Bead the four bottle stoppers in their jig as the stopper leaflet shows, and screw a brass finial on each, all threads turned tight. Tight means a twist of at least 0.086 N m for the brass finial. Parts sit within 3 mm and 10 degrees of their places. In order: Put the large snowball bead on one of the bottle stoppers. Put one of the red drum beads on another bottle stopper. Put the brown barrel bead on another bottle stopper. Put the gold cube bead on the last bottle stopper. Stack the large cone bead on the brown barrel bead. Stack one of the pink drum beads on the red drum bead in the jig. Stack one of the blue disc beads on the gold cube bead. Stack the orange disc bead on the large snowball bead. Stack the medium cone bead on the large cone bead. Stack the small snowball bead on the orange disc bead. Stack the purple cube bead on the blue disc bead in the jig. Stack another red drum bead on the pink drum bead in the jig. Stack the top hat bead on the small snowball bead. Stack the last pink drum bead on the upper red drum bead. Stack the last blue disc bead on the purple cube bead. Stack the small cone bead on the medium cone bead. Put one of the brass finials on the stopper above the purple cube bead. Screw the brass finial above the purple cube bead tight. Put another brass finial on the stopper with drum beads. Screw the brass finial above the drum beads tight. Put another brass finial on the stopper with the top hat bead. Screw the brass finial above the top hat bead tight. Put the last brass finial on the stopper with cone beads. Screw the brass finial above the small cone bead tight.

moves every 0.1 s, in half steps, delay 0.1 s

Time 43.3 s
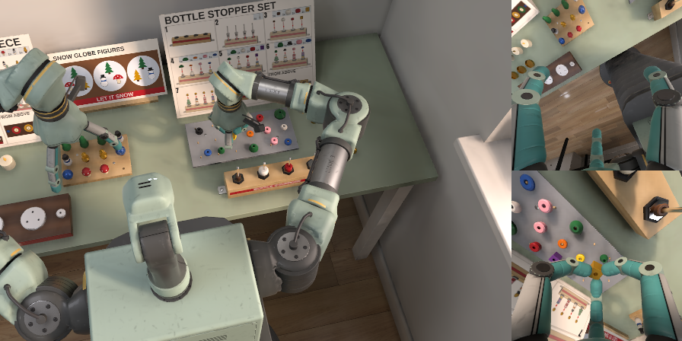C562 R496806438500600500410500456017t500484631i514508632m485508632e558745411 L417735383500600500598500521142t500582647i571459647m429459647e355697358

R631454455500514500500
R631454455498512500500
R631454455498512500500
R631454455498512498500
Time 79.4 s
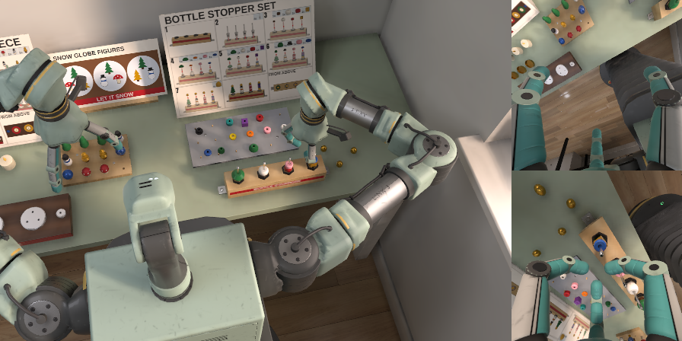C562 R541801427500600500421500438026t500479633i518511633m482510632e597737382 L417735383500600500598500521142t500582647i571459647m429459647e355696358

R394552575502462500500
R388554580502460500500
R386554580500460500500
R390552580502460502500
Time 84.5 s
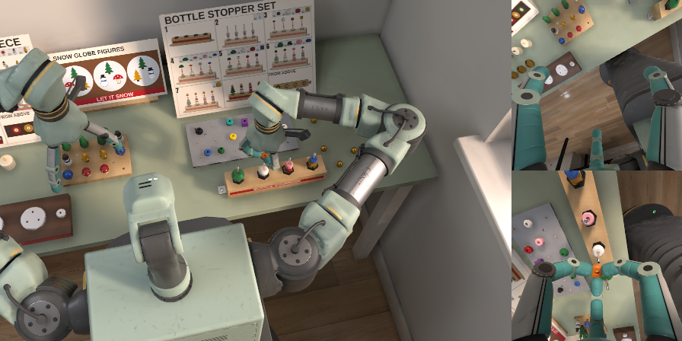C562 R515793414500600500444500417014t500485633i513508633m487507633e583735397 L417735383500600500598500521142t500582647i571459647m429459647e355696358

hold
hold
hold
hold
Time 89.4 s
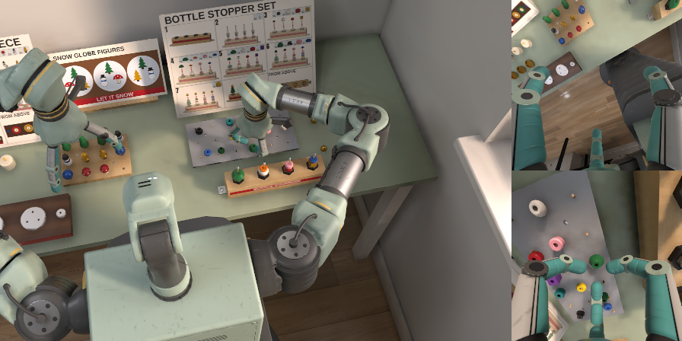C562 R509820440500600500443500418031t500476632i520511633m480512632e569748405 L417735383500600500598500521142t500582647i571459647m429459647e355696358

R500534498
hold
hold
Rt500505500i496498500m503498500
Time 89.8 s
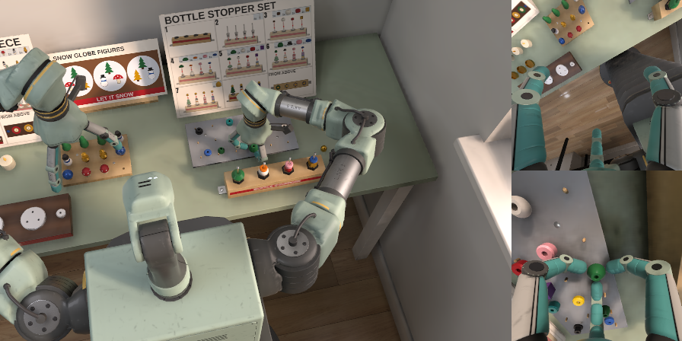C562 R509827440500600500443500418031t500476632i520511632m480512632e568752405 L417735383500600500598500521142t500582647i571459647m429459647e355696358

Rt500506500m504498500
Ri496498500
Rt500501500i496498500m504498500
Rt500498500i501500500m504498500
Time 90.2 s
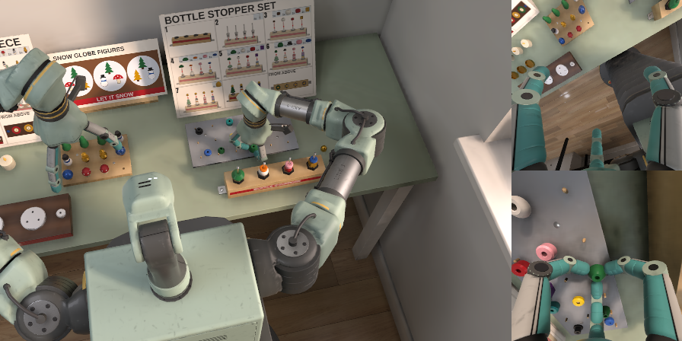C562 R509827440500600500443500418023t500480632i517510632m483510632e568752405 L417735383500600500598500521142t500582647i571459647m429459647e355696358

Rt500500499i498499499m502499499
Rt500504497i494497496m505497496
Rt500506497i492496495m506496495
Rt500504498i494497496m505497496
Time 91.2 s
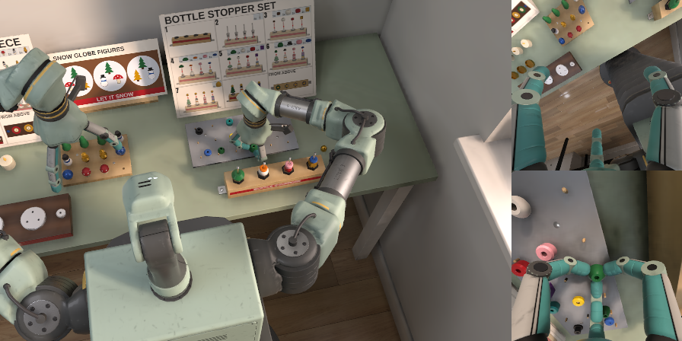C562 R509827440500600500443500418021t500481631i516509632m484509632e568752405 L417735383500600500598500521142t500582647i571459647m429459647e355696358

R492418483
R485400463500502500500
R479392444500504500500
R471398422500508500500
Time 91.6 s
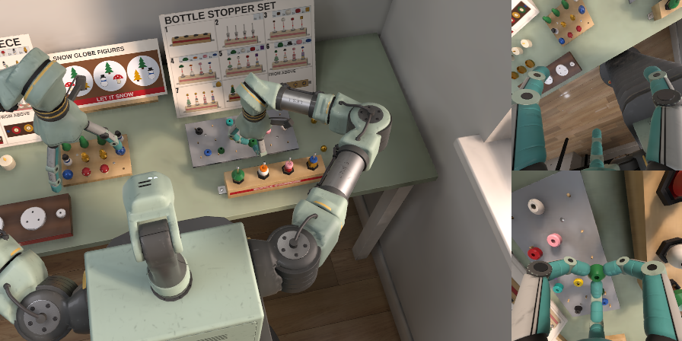C562 R508814437500600500443500418021t500481631i516509632m484509632e570746405 L417735383500600500598500521142t500582647i571459647m429459647e355696358

R466408407500514500500i492496496m507497496
R463420397498516500500t500505497i491496495m508496495e491464507
R461428395498516500500t500506497i490495494m509496494
R466438405498512500500m510496494
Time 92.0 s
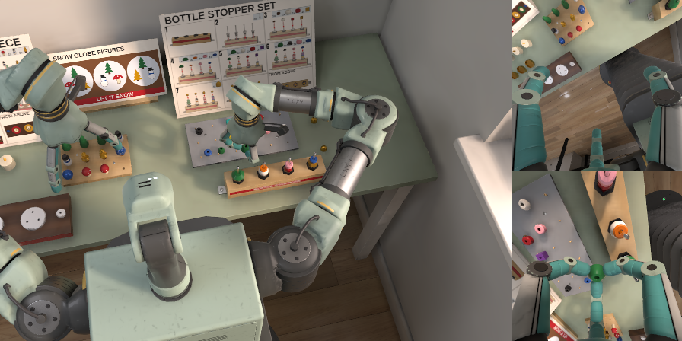C562 R502800423500600501437500422021t500481631i516509632m484509632e571739405 L417735383500600500598500521142t500582647i571459647m429459647e355696358

R473450422500510500500
R484468449
R492484473
hold
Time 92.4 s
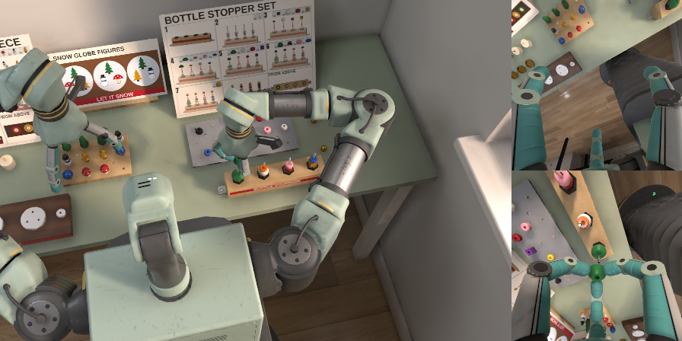C562 R498792411500600501433501426021t500481631i516509632m485509632e568735407 L417735383500600500598500521142t500582647i571459647m429459647e355696358

R500496496498500500500
R500498498
hold
hold
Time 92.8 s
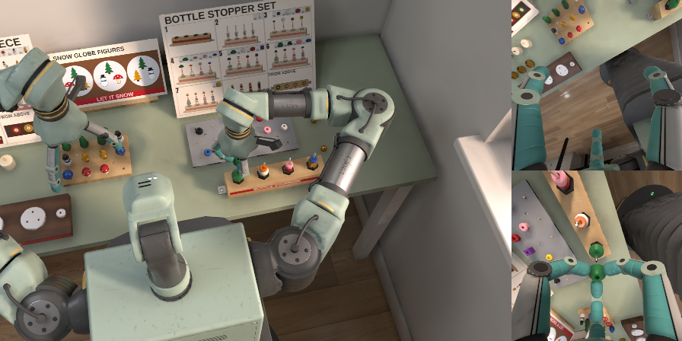C562 R498792410500600500433500426021t500481631i516509632m485509632e568735407 L417735383500600500598500521142t500582647i571459647m429459647e355696358

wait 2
R500508498
R500518500
R500526500
R500528500
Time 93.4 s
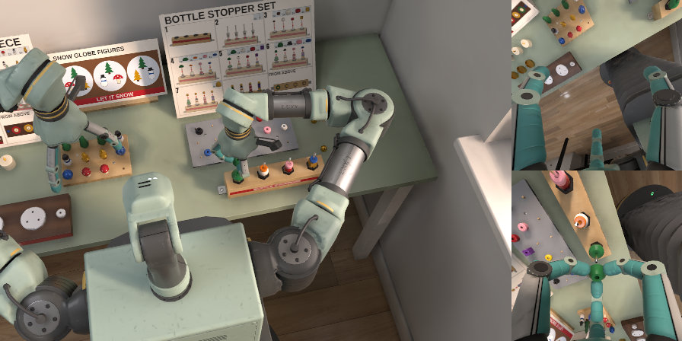C562 R498794410500600500433500426021t500481631i516509632m485509632e568736407 L417735383500600500598500521142t500582647i571459647m429459647e355696358

R502524498
R502520498
R502516498
R500516498
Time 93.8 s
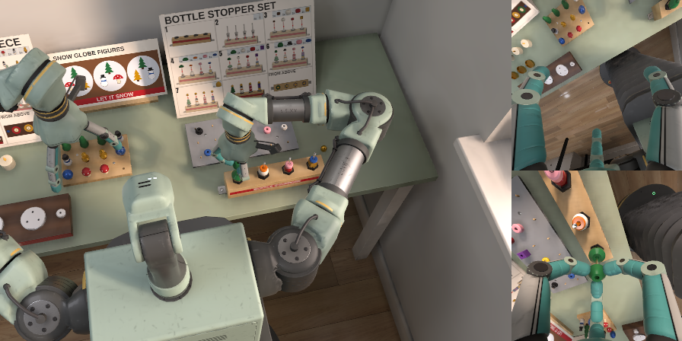C562 R498798411500600500433500426021t500481631i516509632m485509632e568739407 L417735383500600500598500521142t500582647i571459647m429459647e355696358

R500526498
R500540498i489495493
R500546496
R500542496t500505498i491496495m507497496
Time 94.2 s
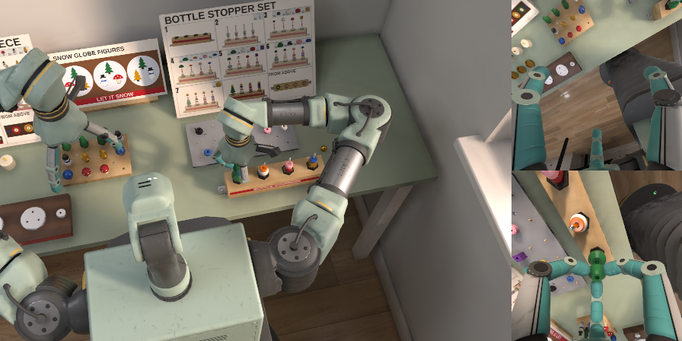C562 R498802411500600500433500426021t500481631i516509632m485509632e568742407 L417735383500600500598500521142t500582647i571459647m429459647e355696358

R500526498t500502500i497499499m503499499
Rt500499500i501500500m499500500
Rt500497500i502501500m498501500
Rt500496500i503501500m497502500
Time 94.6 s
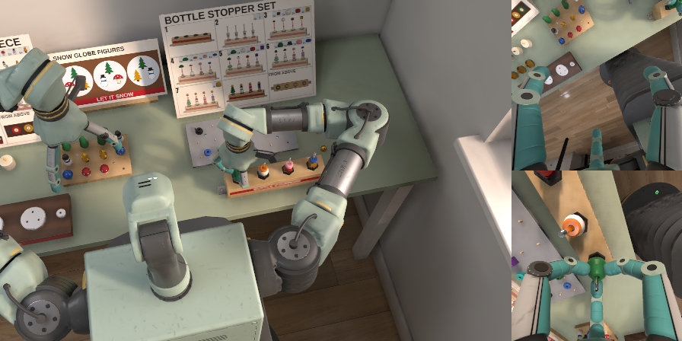C562 R498808410500600500433500426022t500481632i517510632m484509632e568745406 L417735383500600500598500521142t500582647i571459647m429459647e355696358

Rt500497500i503501500
Ri502501500m498501500
R500498498i501501500m498501500
Ri501501500
hold
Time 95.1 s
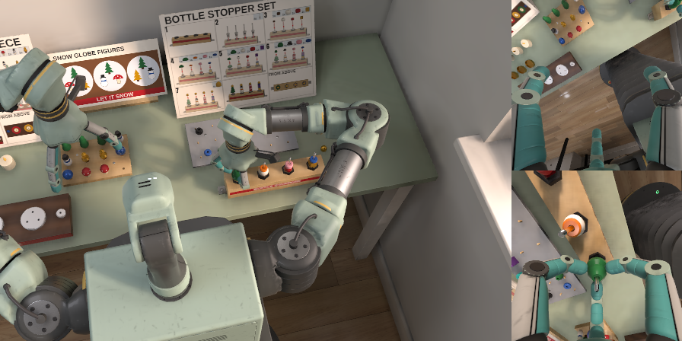C562 R498808411500600500433500426030t500477632i520511632m480512632e568745406 L417735383500600500598500521142t500582647i571459647m429459647e355696358

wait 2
R500484498
R500470498
R500452498
R502442502t500503500i497499500m502499500
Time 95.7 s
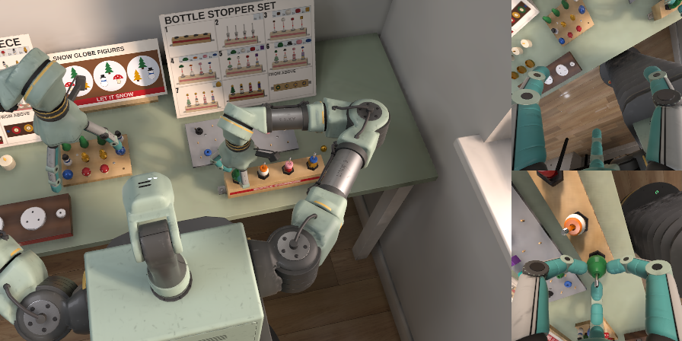C562 R498806411500600500433500426031t500477632i521512632m480512632e568744406 L417735383500600500598500521142t500582647i571459647m429459647e355696358

R515432517t500502500i497499499m503498499
R532430541t500502500i498499500m502499500
R552458570t500502500i497498499m503498499
R568496592t500501501i499500501m500500501
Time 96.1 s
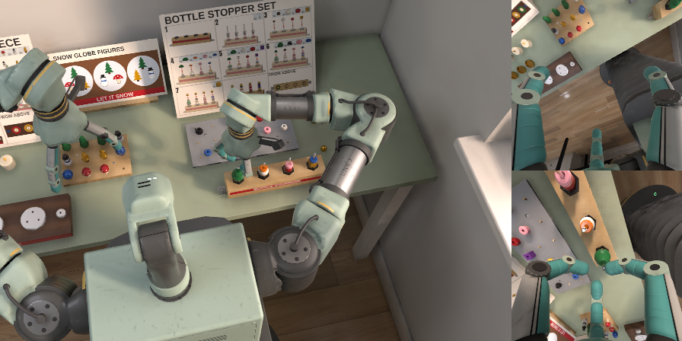C562 R501796414500600500433500426026t500479632i518511632m482510632e570738406 L417735383500600500598500521142t500582647i571459647m429459647e355696358

R577534606t500502499i497498498m503498498
R582554609t500499501i501500501m499500501
R580566608
R579570606
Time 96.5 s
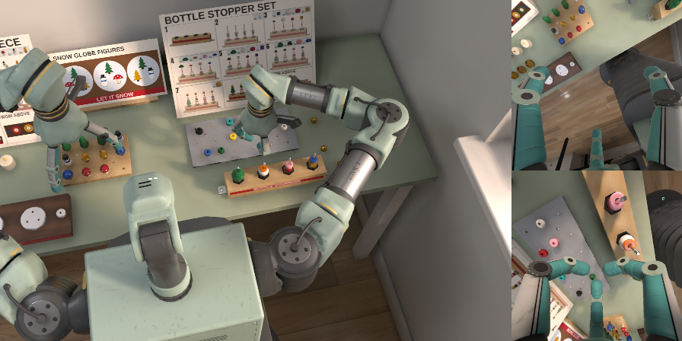C562 R513800432500600499433499426023t500480632i517509632m483509632e576738402 L417735383500600500598500521142t500582647i571459647m429459647e355696358

R577572604
R575572602
R568564590
R555554576
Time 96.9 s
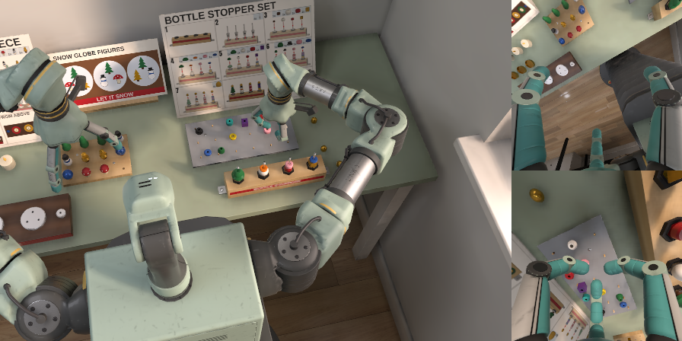C562 R525812449499600499433499426025t500479633i518510633m482510633e577742401 L417735383500600500598500521142t500582647i571459647m429459647e355696358

R536534547
hold
hold
hold
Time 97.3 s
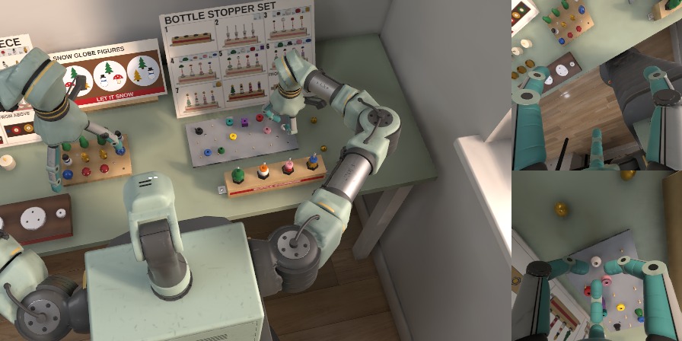C562 R531818457500600499433499426025t500479633i518510633m482510633e574746403 L417735383500600500598500521142t500582647i571459647m429459647e355696358

hold
hold
R498514498
R498530500
R498540498
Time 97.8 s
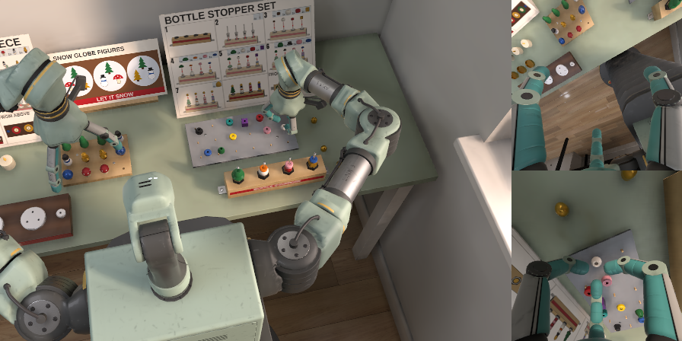C562 R531819457500600500433500426025t500479633i518510633m482510633e574746403 L417735383500600500598500521142t500582647i571459647m429459647e355696358

R500536498
R500524498
hold
hold
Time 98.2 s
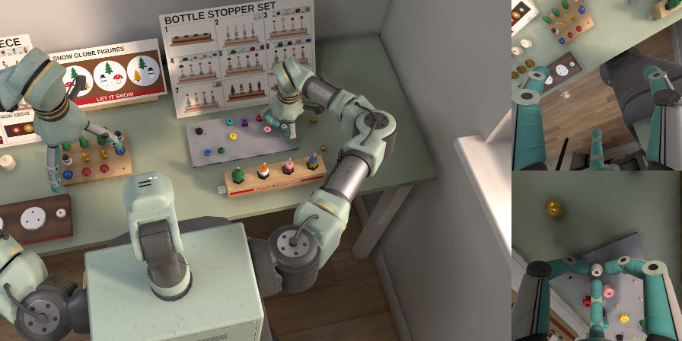C562 R531825457500600500433500426025t500479633i518510633m482510633e573749403 L417735383500600500598500521142t500582647i571459647m429459647e355696358

Rt500505500i496498500m504498500
Rt500506500i495498500
Ri495498500m505498500
Rt500505500i495497500m505498500
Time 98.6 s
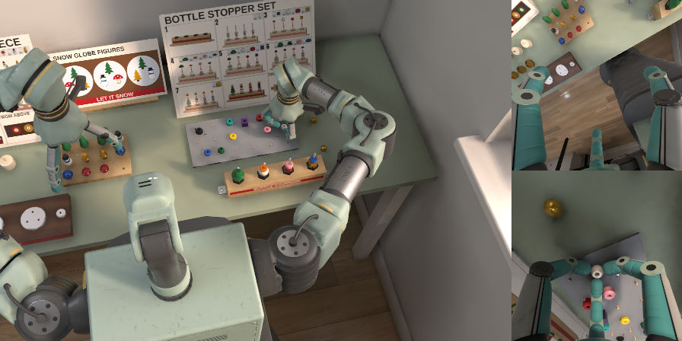C562 R531826457500600500433500426018t500483633i515509633m485509633e573750403 L417735383500600500598500521142t500582647i571459647m429459647e355696358

Ri495497500m504498500
Rt500500499i499499499m501499499
Rt500501497i496498496m503498497
Rt500504496i494496494m506497495
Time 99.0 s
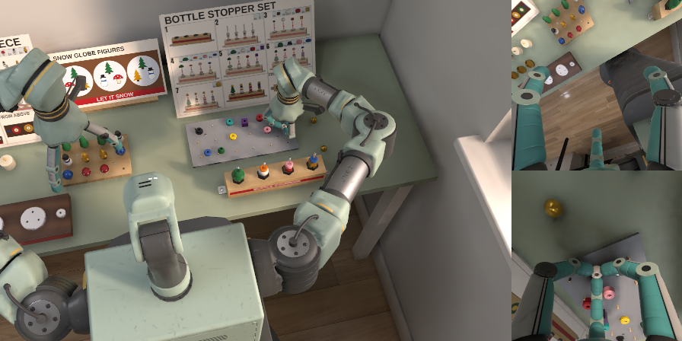C562 R531825457500600500433500426013t500485633i512507634m487507633e573750403 L417735383500600500598500521142t500582647i571459647m429459647e355696358

Rt500505497i493496495m507496495
Rt500504498i495497497m505498497
hold
hold
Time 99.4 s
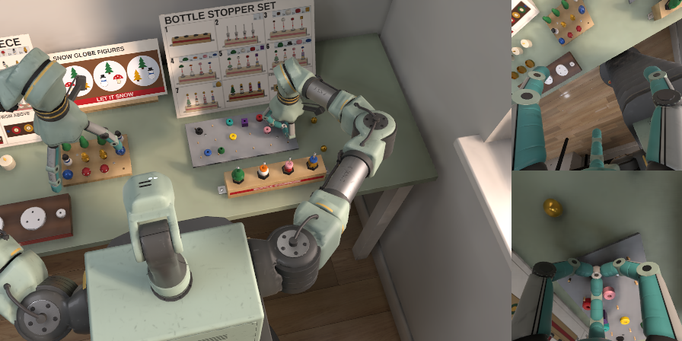C562 R531826457500600500433500426012t500485632i512507633m488507632e573750403 L417735383500600500598500521142t500582647i571459647m429459647e355696358

R500488498m505497497
R497474494
R492446481
R485422461500502498500
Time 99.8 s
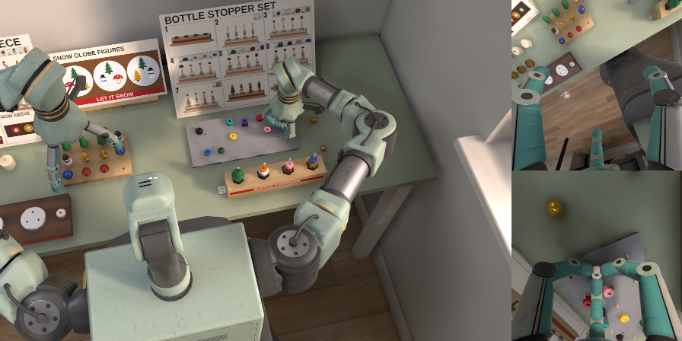C562 R530823457500600500433500426012t500486632i512507633m488507632e574748403 L417735383500600500598500521142t500582647i571459647m429459647e355696358

R479414442500506498500
R472420426500514498500
R471434418500524500500
R469442414500534500500i494496496m506497496e523478484
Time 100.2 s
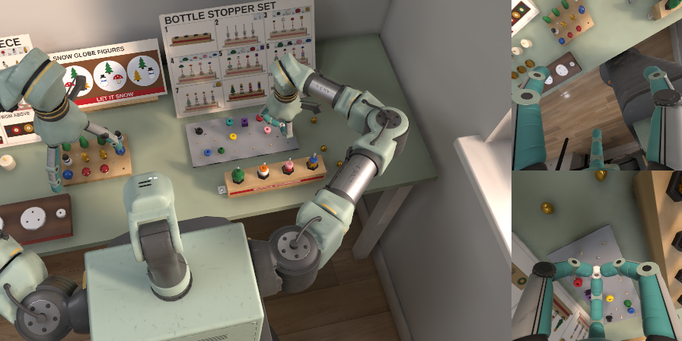C562 R527811448501600501430501429012t500486632i512507633m488507632e578743401 L417735383500600500598500521142t500582647i571459647m429459647e355696358

R464444405498538500500t500505497i493496495m507496495e523478484
R459440393498538500500
R454438384498536500500
R455436379500534500500
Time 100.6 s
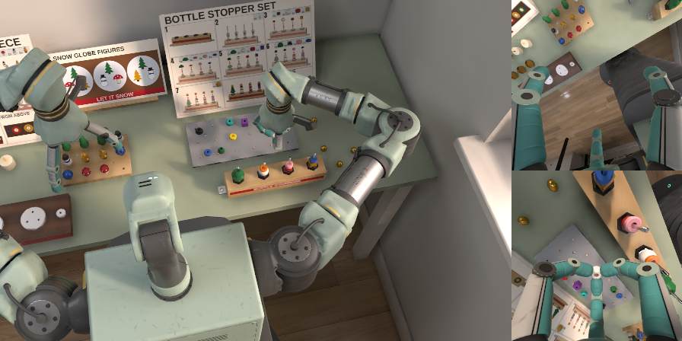C562 R522802433501600500417501444012t500486632i512507633m488507632e582739398 L417735383500600500598500521142t500582647i571459647m429459647e355696358

R460442391500530500500
R466450409498526500500
R477466440
R487482469498508500500
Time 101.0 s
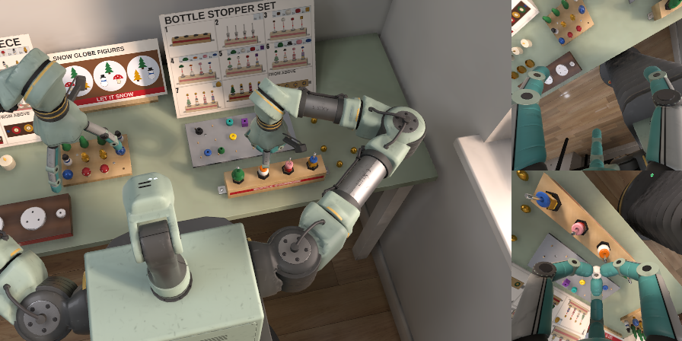C562 R516793416501600501409501459012t500486632i512507633m488507632e583737397 L417735383500600500598500521142t500582647i571459647m429459647e355696358

Rt500503498i495497496m505497496
hold
Ri495497497
hold
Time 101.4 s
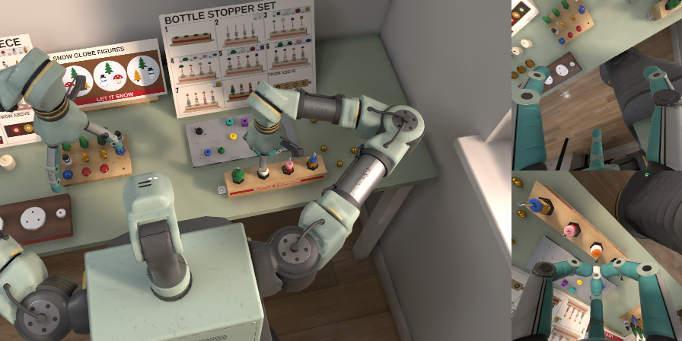C562 R515792414501600500408501461012t500485632i512507632m487507632e583736397 L417735383500600500598500521142t500582647i571459647m429459647e355696358

hold
hold
hold
R500512498
R500526498
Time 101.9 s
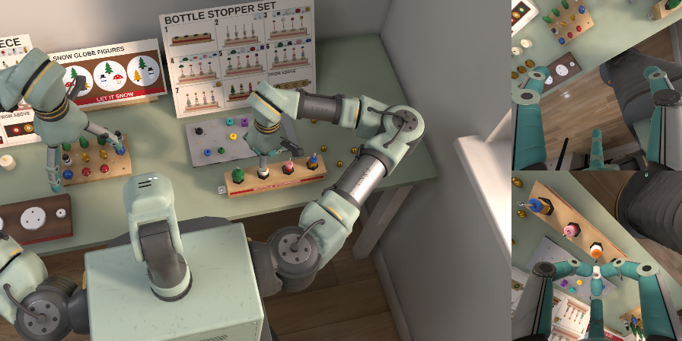C562 R515792414501600500408501461012t500485632i512507632m488507632e583737397 L417735383500600500598500521142t500582647i571459647m429459647e355696358

R500530498
R500524498
R500518498
R500516498
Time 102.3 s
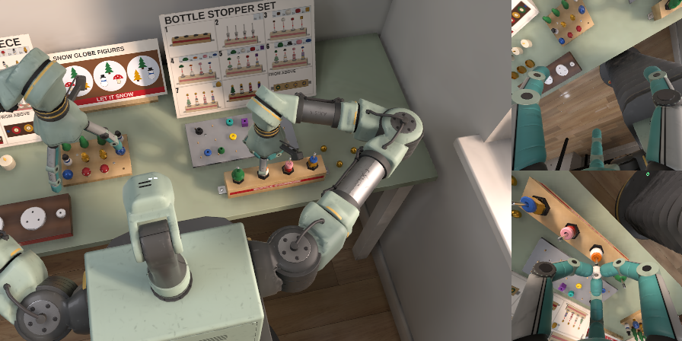C562 R515797414501600500408501461012t500485632i512507632m488507632e583739397 L417735383500600500598500521142t500582647i571459647m429459647e355696358

R500524498
R500536496
R500542496
R500538498t500503499i497497498m504498498
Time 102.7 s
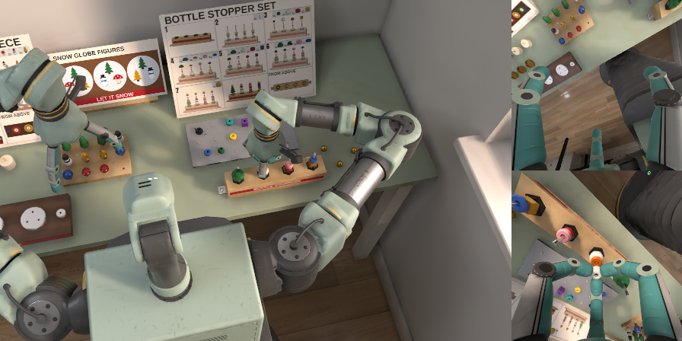C562 R515802414501600500408501461012t500485632i512507632m488507632e583741397 L417735383500600500598500521142t500582647i571459647m429459647e355696358

R500524498t500501499i499499499m501499499
Rt500499500i501501500m499500500
Rt500498500i502502500m498501500
Rt500496500i503502500m497502500
